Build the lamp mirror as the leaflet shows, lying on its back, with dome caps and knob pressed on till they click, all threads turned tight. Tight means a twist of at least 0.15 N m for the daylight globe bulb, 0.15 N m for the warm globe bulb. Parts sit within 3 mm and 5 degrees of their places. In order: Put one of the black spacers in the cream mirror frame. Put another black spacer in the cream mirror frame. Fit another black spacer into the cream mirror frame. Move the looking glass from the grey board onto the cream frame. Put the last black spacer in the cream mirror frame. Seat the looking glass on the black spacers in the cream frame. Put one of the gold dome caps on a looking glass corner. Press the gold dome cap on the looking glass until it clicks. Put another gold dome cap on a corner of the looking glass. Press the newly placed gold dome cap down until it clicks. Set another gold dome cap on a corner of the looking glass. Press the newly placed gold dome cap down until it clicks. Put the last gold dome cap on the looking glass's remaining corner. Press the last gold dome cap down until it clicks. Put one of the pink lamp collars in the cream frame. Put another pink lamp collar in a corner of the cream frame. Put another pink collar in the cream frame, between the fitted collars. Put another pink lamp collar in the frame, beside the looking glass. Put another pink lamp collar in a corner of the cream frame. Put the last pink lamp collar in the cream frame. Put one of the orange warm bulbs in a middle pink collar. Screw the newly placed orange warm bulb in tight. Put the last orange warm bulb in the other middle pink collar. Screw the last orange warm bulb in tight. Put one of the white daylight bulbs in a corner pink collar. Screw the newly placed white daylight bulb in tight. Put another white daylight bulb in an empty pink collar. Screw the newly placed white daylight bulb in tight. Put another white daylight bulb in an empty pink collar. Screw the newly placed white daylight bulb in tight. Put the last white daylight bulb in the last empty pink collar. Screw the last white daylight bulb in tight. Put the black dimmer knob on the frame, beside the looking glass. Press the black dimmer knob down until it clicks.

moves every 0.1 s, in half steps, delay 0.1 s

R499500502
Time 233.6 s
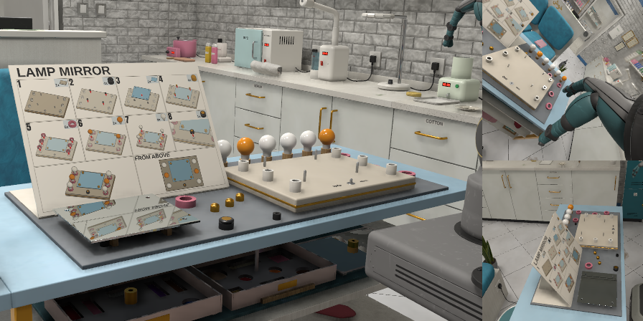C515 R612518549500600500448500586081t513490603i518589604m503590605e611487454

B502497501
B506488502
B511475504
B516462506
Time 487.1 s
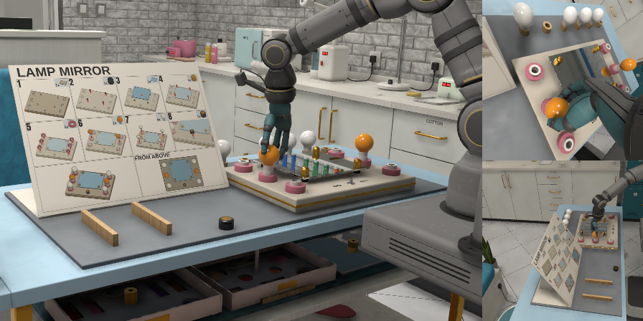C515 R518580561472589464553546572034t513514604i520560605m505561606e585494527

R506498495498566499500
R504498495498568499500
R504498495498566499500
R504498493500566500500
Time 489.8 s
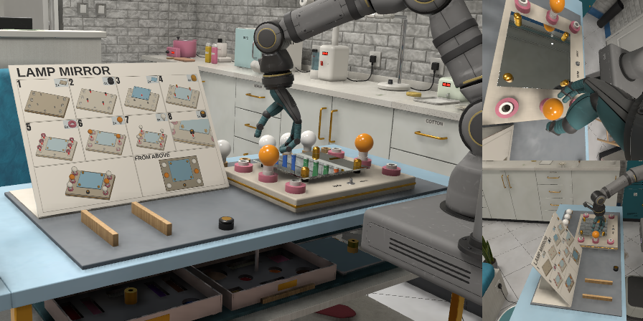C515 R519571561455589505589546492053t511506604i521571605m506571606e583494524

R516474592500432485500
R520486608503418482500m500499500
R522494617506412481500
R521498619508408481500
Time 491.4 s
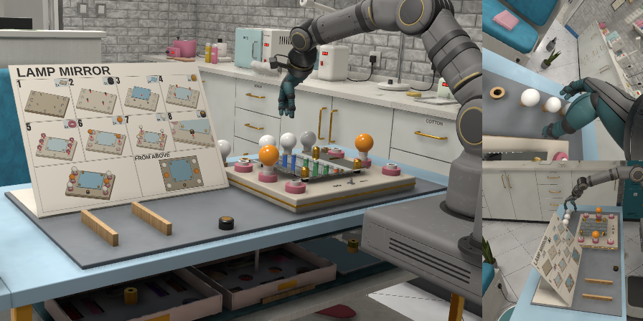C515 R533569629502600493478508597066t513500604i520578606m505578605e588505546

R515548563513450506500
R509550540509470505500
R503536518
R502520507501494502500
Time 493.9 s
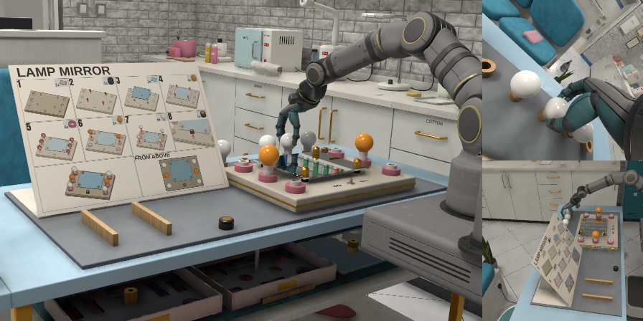C515 R535588639500600500450500586039t513513604i520564605m505564605e595516558

R499470502t501515498i499491499m500492498
R502450499500496500500
R510438495500488500500t501516497m500491498
R523438486500468500500t501517497
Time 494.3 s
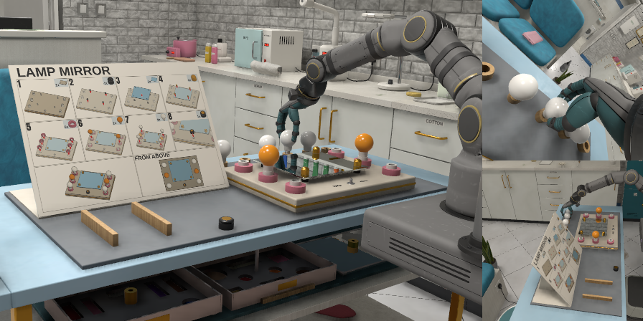C515 R535585640500600500449500586037t513514605i520563606m505564605e595515558

R541444475500444500500i499491498
R554452464500420500500
R567458455500402500500
R572462453499392502500
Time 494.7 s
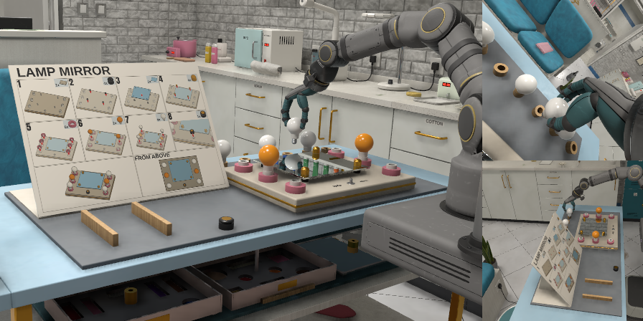C515 R540576636500600500430500572037t513514605i520563605m505563605e605512558

R575466451499388502500
R575470451498386501500
R575474449498386501500
R572484453498392501500
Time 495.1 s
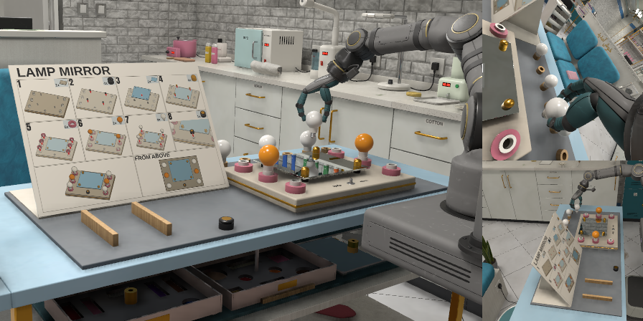C515 R551570629501600501402501521037t513514605i520563605m505563605e620516561

R565496457498402501500
R550512465498424501500
R532528476498450499500
R519532487498474499500e501524511
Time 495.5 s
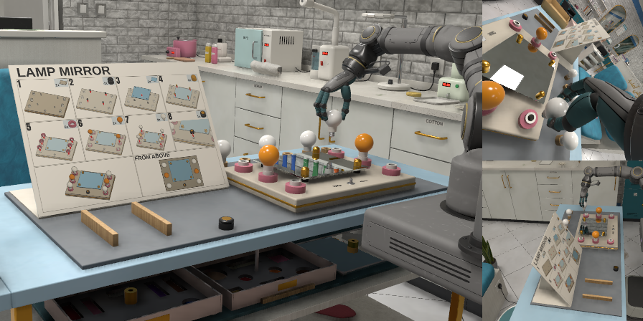C515 R561569622500600500406500467037t513514605i520563605m505563605e622523564

Re502518509
hold
hold
hold
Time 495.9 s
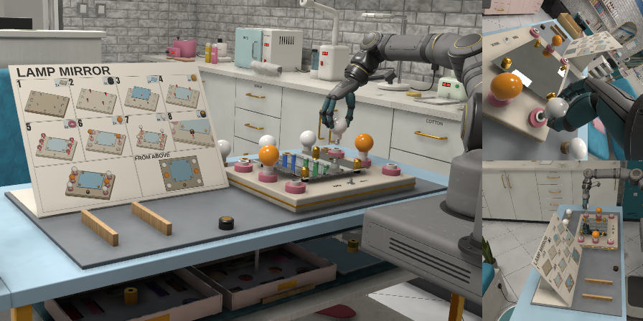C515 R564573620500600500410500457037t513514605i520563605m505563605e622526565

hold
R500502500500498500500
R500506500
R500512500
R500514500
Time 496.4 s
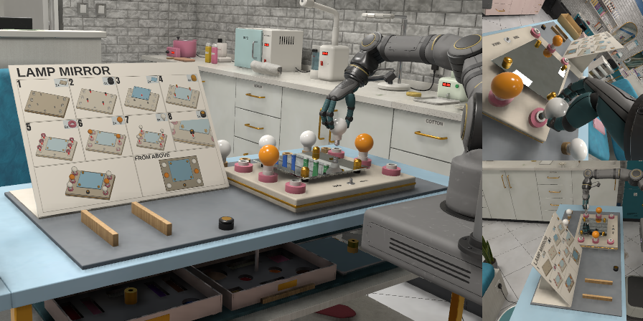C515 R564573620500600500410500456037t513514605i520563605m505563605e622526565

R500516500
R500514500
R500514500
R500512500
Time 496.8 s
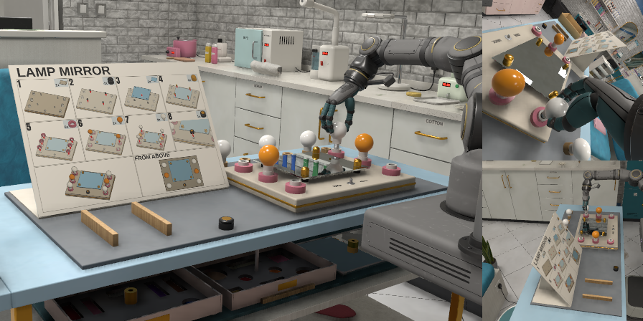C515 R564576620500600500410500456037t513514605i520563605m505563605e622527565

hold
R498504499
R498504499
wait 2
R500502500500524500500
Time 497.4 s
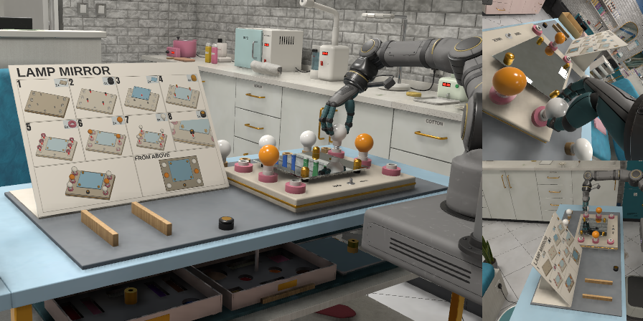C515 R564577620500600500410500456037t513513605i520562605m505563605e622527566

R502502501500552500500
R502500501500590500500
R502502501500616500500t502519496i499493499m499492497
R502502501500632500500
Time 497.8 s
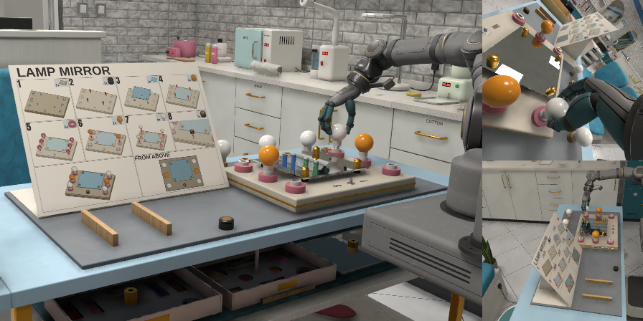C515 R564577620500600500401500483037t512513605i520562605m505563605e628523562

R500502500500638500500
R501504498500640500500
R501506498500638500500
R502504499502630501500
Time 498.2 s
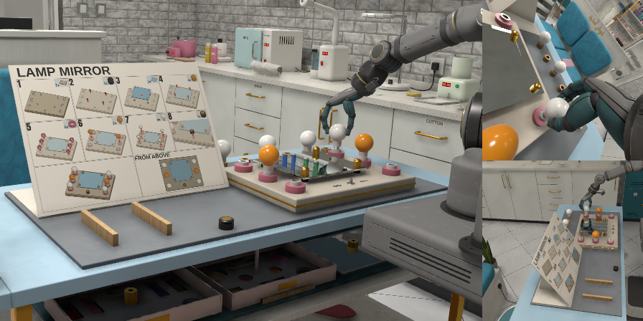C515 R564577620501600499416501555037t512514605i520563605m504563605e629505549

R502504499502620501500
R502502499502614501500t504517497i499491498
R501502498500616500500
R500500500502620501500e400502471
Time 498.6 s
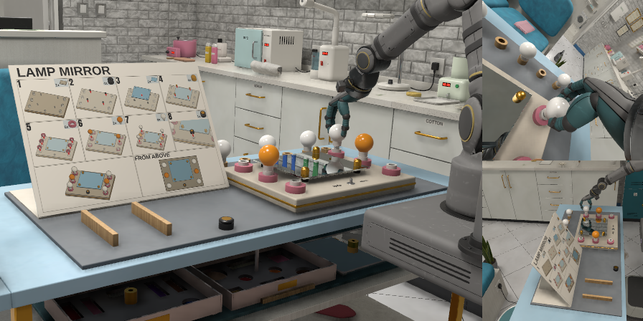C515 R564577620500600499468501595037t512515604i520564605m504564604e608492537

R500500500502628499500
R500500500503634497500
R500500500503640497500
R500502500501642496500
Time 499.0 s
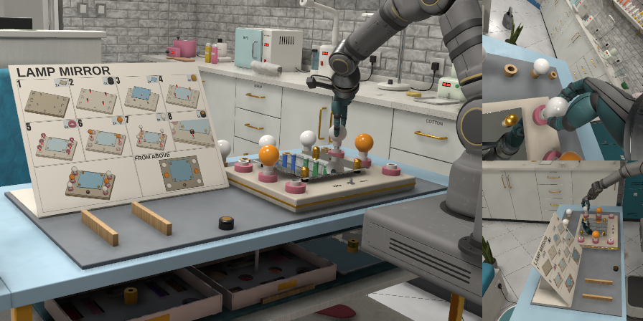C515 R564577620499600499535501594036t513515604i520564605m505564605e594494534

R500502500501642498500
R499502498501630498500
R499502498501594498500
hold
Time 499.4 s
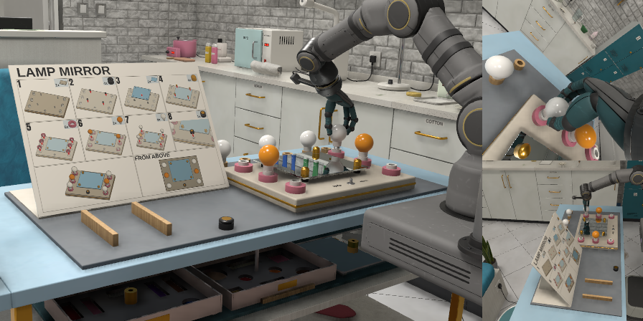C515 R564577620499600500590501544036t513514605i520563605m504563605e582504541

hold
hold
hold
R499502498498500499500t500516497i499491499
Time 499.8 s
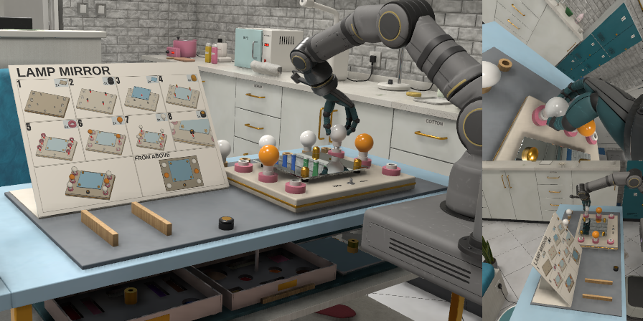C515 R564577620500600501595500531036t514514605i520563605m504563605e579509544

R499502498498498499500t500508499i500496500m500496500
R500502500498488501500t500499500i500500499m500500501
R502502501496452505500i500501500m500501500
R501502502493410508500t500498500i500501500m500501499
R501502502490376512500t500498500i500502500m500502499
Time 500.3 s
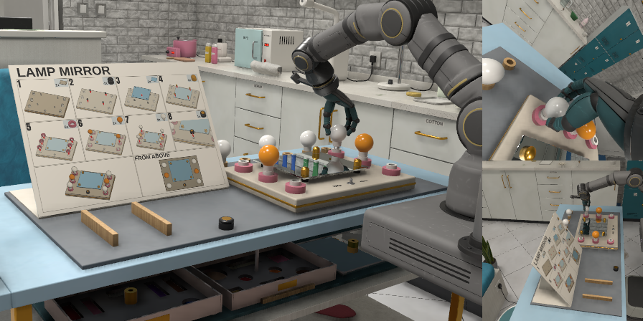C515 R564577620499600499591502542040t514513605i520565605m504565605e580508544

R499500502488362511500t500497500i500503500m500503500
R499498502486356511500t499496500i500504500m500505501
R497498503485356508500t499498500i500503500m501503501
R497498503484356504500
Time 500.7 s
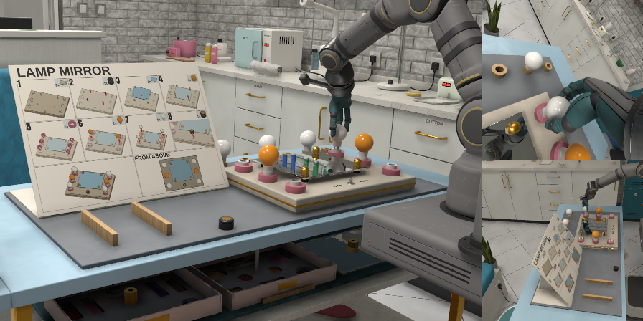C515 R564578620496599489539511592047t514509605i520569605m504569605e590497537

R496498505485356502500e590502535
R496496505484356497500
R496496505485356495500
R495494503485356494500
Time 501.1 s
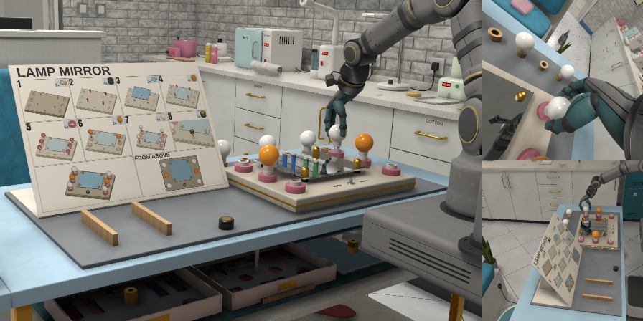C515 R564578620509598481464521591048t513509605i520570605m505570605e603496541

R494496500486356492500
R494498498488356490500
R495498494491356487500
R498500493496356486500
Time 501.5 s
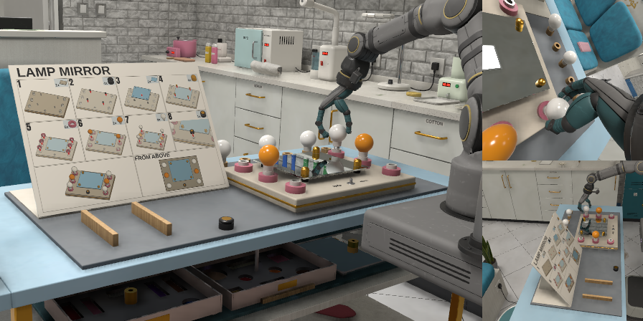C515 R563578620528596489412530537048t513509605i520570605m505570605e612504551

R500500492499356483500
R500502492503356484500
R500502492505356483500
R505502491508358486500
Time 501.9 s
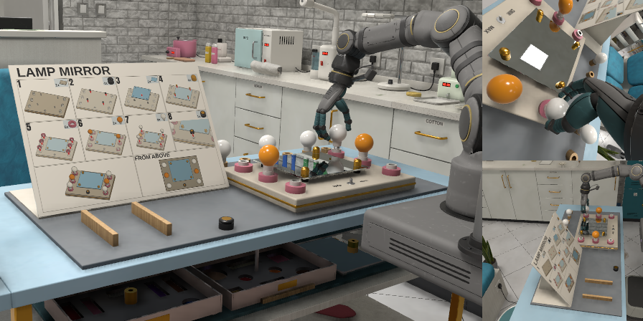C515 R563578620535593515414538464048t513509605i520570605m505570605e610513559

R507500492510358488500
R509500492508358494500e501506504
R510500495505356497500e508506507
R511500499502356499500
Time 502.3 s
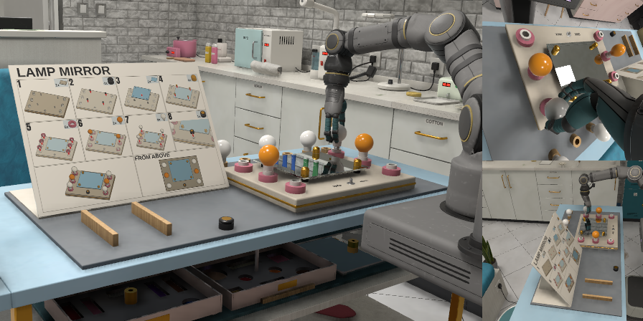C515 R564578619517590541466545417048t513509605i520570605m505570605e608515560

R510498501502364499500
R508498500502400499500
hold
R502500501500478500500
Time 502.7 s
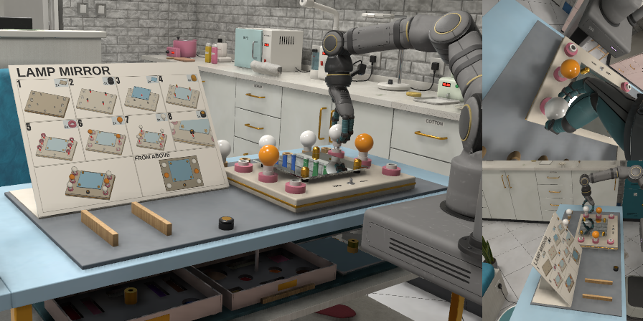C515 R564578619487589544526546415048t513509605i520570605m505570605e610515561

hold
R500500500
hold
R500498500500502500500t499506500i500495500m500495500
hold
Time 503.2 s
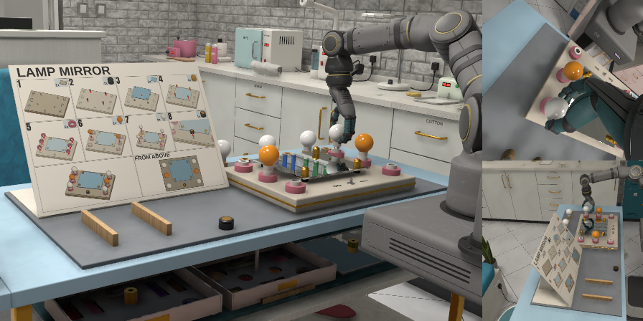C515 R564578619485589543531546416048t513509605i520570605m505570605e610515561

R500498500500504500500i500495500m500495500
R500500500500506500500t500500499i500495500m500495500
R500500500500510500500t500499500i500495500m500495500
R500500500500514500500i500495500m500495500
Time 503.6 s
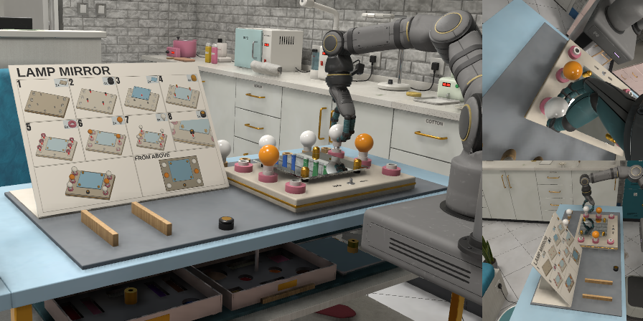C515 R564578619485589543529546416039t513513605i520564605m505564605e610515561

R498500499500540500500t500501500i499500500m500499500
R494500500500582500500t501508499i499498499m500497498
R489500501500624500500t501515498i499495499m500494498
R487500502500648500500t502519497i499491499m500491497
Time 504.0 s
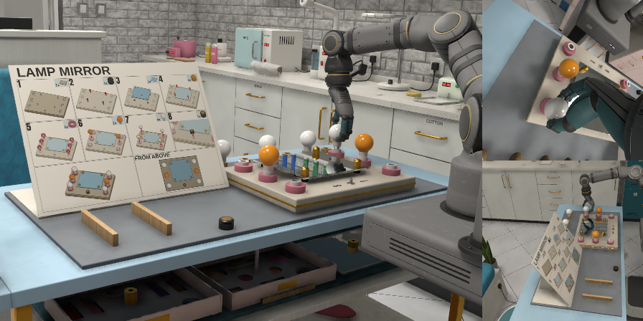C515 R564578619494589545513546412037t512512605i520562605m505562606e610515561

R488498505500658500500t502517497i499492499
R489500507500662500500t502518496i499490498m499490497
R491500508499662502500
R493500510499662502500i499491498e501484490
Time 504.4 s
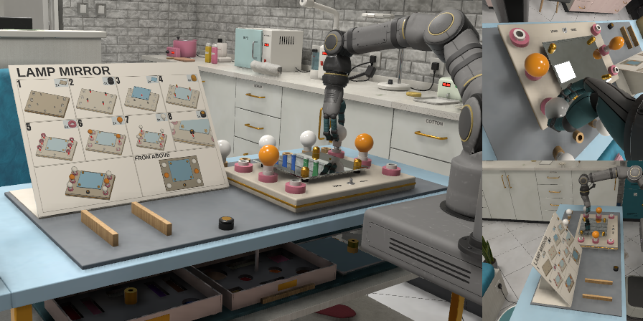C515 R563578619529589535444546431034t512514604i520561605m506561605e607515560

R497498512499662502500e500480485
R499498512500662500500e497476482
R501498511500662500500e492472479
R505498512502662501500
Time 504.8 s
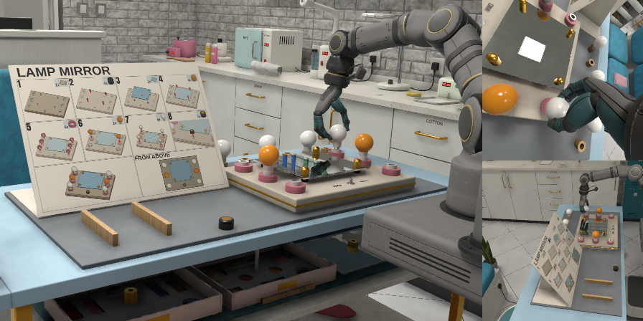C515 R563578620546589499411546500034t511514604i520561605m505561605e607512558

R507498511502662501500
R510498509502662501500
R511498505500662500500
R512498503500662500500
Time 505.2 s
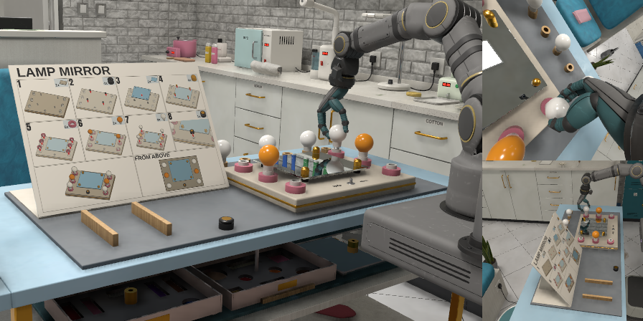C515 R563578621529589464444546569034t511514604i520561605m505561605e604507554

R513500500500662500500
R513500498501660498500
R512498495501660498500
R511498491499662498500
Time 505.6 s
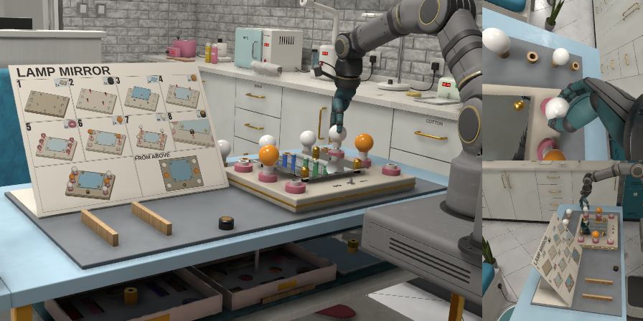C515 R564578621490589455517546587034t511514604i520561605m505561605e599504550

R509498490500662500500t504518497e472498488
R506500487500662500500e475502493
R504500487500662500500
R500500485498662499500
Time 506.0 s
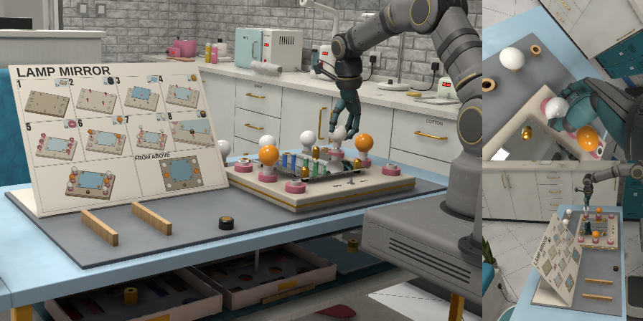C515 R565578621459589479578546542034t512514604i520561605m505561605e595503547

R498500487498662499500
R494500486498662499500
R493500489498634499500
R496498493498588499500
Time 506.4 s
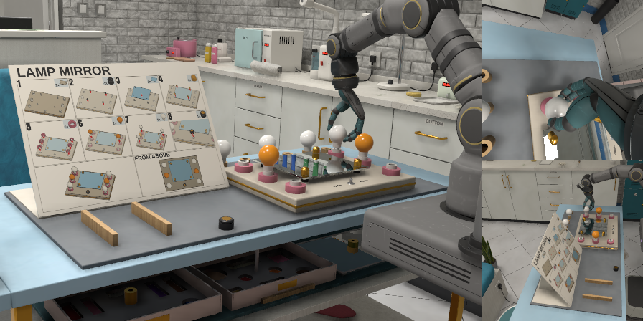C515 R565578620458589519582546466034t512514604i520561605m505561605e591505547

hold
hold
hold
hold
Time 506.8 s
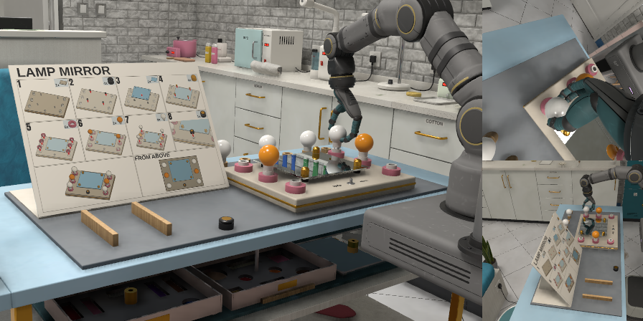C515 R565578619468589533563546437034t513514604i520561605m505561605e589506548

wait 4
R501498498
Rt501518497i499490498m500491498
hold
hold
R500498500500498500500t500509498i499495499m500495498
R500498500500488500500t500500499i499500500m500500499
R501498502500448500500t500499500i500501500m500501500
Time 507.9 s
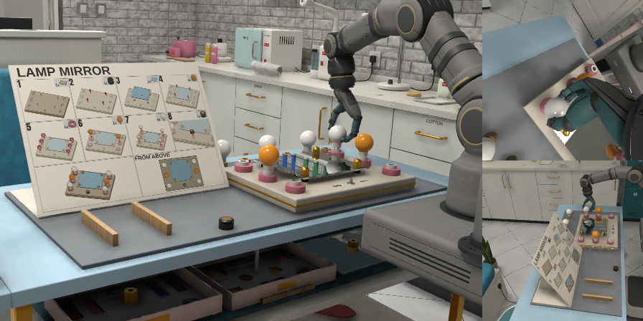C515 R565578619468589532563546437035t513513605i520561605m505561605e589506548

R505496506500406500500t500499500i500502500m500502500
R505498510500370500500t500498500i500502500m500502500
R505498512500356500500t500497500i500502500m500503500
R502500513500350500500t500495500i500506500m500507500
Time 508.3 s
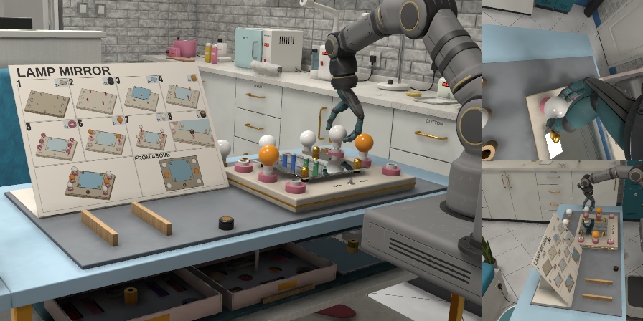C515 R565578620456589513585546475040t513512604i520564605m505564605e590505547

R499500512500348500500t500497500i500505500
R497500512500348500500t500499500e531494507
R495498511500348500500m500501500e535496510
R493498508500348500500
